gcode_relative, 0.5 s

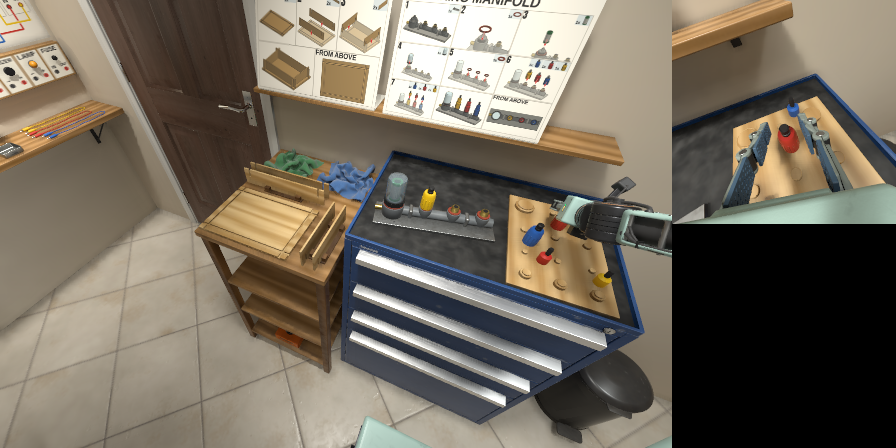R 753 -175 76, 82 -13 -55, -15 -99 0, 49. Base. Camera -6 167 607, 63 28 -72, 40 -92 0

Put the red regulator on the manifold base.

G91 G1 X0.7 Y0.2 Z-31.7
